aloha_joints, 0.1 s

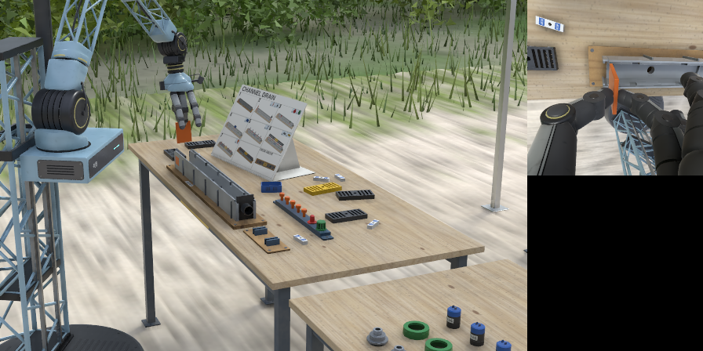R joints -83 29 -14 108 -2 47 131, 288 565 185, 12 -10 -99, 51 -85 15, 0, tips 0 -13 175, 30 95 176, 0 10 177, -30 95 176. Torso joints 502. Base. Camera 1034 -2410 925, -14 94 -30, 99 15 0
[-1.446, 0.499, -0.244, 1.891, -0.043, 0.814, 2.285, 0.00, 0.000, -0.013, 0.175, 0.030, 0.095, 0.176, 0.000, 0.010, 0.177, -0.030, 0.095, 0.176, 0.502, 0.000, 0.000, 0.000]

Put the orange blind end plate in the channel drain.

[-1.447, 0.523, -0.237, 1.890, -0.035, 0.785, 2.289, 0.00, 0.000, 0.008, 0.165, 0.030, 0.095, 0.176, 0.000, -0.021, 0.159, -0.030, 0.094, 0.176, 0.502, 0.000, 0.000, 0.000]
